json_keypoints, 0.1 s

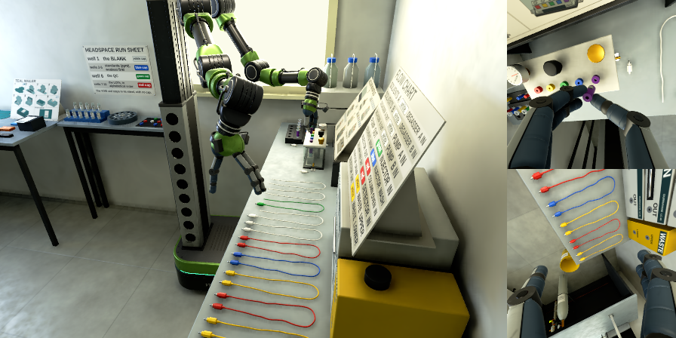R 342 -879 322, 17 -27 -95, 91 -33 26, 126, tips 0 -75 146, 12 74 147, -12 74 147. L 549 -112 193, 3 17 -98, -42 -89 -17, 7, tips 0 7 142, 12 -15 146, -12 -20 147. Base. Camera 499 -1583 757, -13 87 -47, 99 13 -3
{"right": {"points": [321.3, -846.5, 436.0, 275.3, -854.7, 303.5, 408.0, -903.0, 340.9], "thumb": [0.0, -74.8, 145.6], "index": [11.5, 73.6, 146.7], "middle": [-11.5, 73.6, 146.7]}, "left": {"points": [545.4, -132.7, 311.2, 543.6, -124.0, 190.8, 555.0, -100.0, 195.4], "thumb": [0.0, 6.6, 141.9], "index": [11.5, -14.6, 145.6], "middle": [-11.5, -20.5, 146.8]}, "base": [0.0, 0.0, 0.000]}

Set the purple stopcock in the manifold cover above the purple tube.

{"right": {"points": [321.5, -846.5, 435.7, 275.4, -854.8, 303.3, 408.1, -903.0, 340.7]}, "left": {"points": [547.7, -141.4, 299.5, 547.4, -125.1, 180.2, 555.7, -107.4, 184.3], "thumb": [0.0, 0.8, 139.1], "index": [11.5, -4.5, 141.6], "middle": [-11.5, -20.8, 146.8]}}
